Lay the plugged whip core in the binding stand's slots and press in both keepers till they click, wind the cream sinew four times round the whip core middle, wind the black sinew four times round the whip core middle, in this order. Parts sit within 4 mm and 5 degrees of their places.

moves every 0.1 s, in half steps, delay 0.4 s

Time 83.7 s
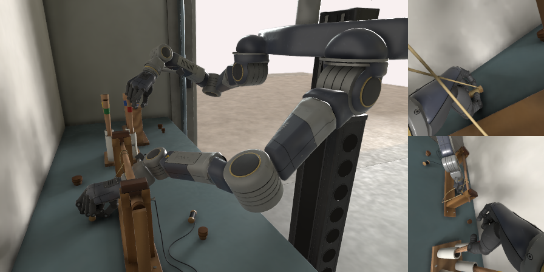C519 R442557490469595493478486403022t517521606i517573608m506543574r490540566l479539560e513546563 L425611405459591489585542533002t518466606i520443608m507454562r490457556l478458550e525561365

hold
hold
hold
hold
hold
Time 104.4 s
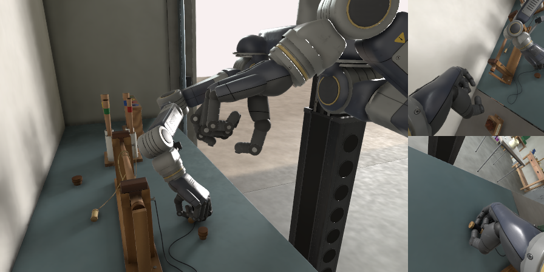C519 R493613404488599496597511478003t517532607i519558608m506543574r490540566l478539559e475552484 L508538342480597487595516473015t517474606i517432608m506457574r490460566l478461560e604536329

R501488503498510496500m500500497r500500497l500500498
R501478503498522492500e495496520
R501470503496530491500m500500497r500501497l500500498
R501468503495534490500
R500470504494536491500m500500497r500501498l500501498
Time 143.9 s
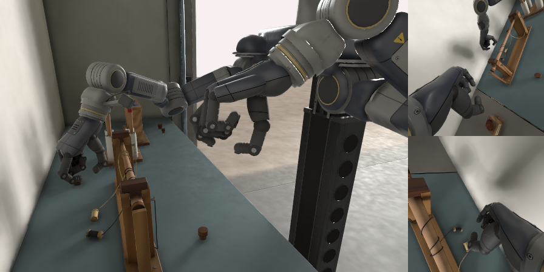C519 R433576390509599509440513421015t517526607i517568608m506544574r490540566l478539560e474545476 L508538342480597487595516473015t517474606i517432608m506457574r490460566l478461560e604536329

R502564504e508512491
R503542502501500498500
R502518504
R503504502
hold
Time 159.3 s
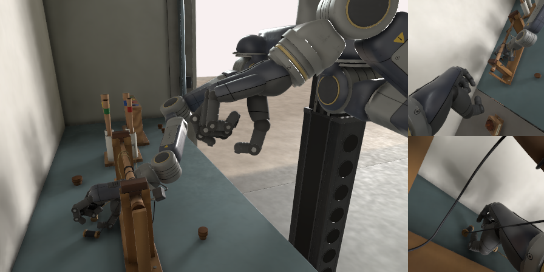C519 R431606391450584479421446471016t517525607i517569608m506543574r490541564l479539558e477558486 L508538342480597487595516473015t517474606i517432608m506457574r490460566l478461560e604536329

R595490540507500481500e503508518
R595488540508500479500e505510515
R594486541509498477500e506510513
R591478546510494480500e503504518
R584466554508490484500e498498527
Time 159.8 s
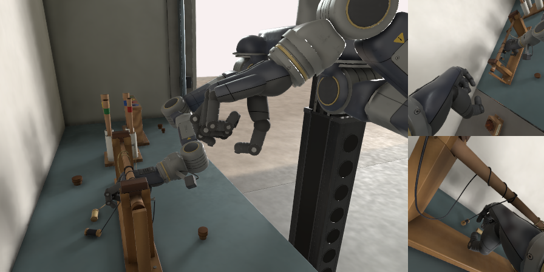C519 R450600399450585481421447471015t517525606i517568608m506543575r490541566l478539560e477560492 L508538342480597487595516473015t517474606i517432608m506457574r490460566l478461560e604536329

R573454561505486489500e495490539
R562446564504484493500e493484545
R553446563503482495500e495480546
R544450555502484497500e494480544
R532462540501488498500e496484530
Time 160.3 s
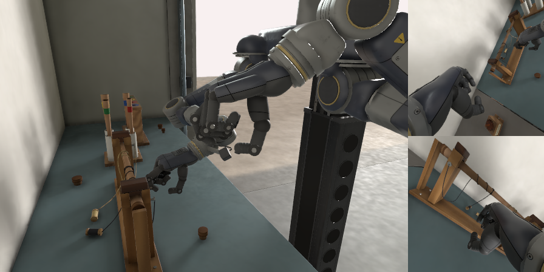C519 R475594411466593485415462463015t517525606i517568608m506543575r490541566l478539560e478561497 L508538342480597487595516473015t517474606i517432608m506457574r490460566l478461560e604536329

R521474527501492498500
R511488513
R504496505502498501500
hold
hold
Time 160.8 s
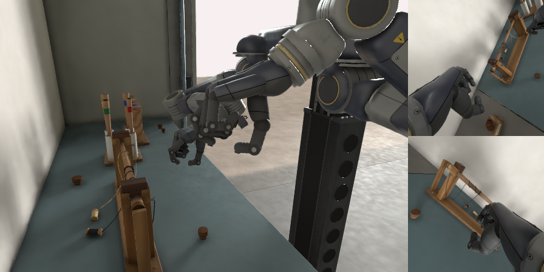C519 R486582425471594482420465451015t517525606i517568608m506543575r490541566l478539560e477557509 L508538342480597487595516473015t517474606i517432608m506457574r490460566l478461560e604536329

hold
hold
hold
hold
hold
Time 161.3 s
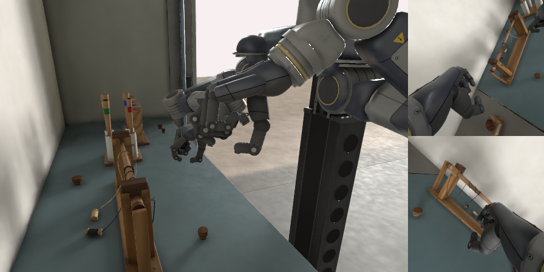C519 R487581426471594482421466450015t517525606i517568608m506543575r490541566l478539560e476556510 L508538342480597487595516473015t517474606i517432608m506457574r490460566l478461560e604536329

R501498503
hold
hold
hold
hold
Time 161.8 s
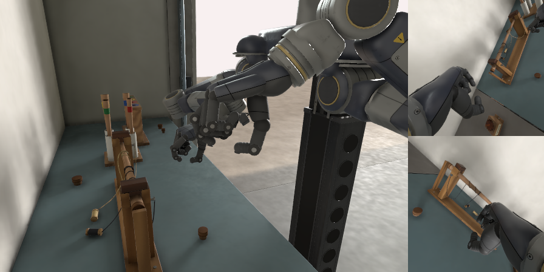C519 R487581426471594482421466450015t517525606i517568608m506543575r490541566l478539560e476556509 L508538342480597487595516473015t517474606i517432608m506457574r490460566l478461560e604536329

done
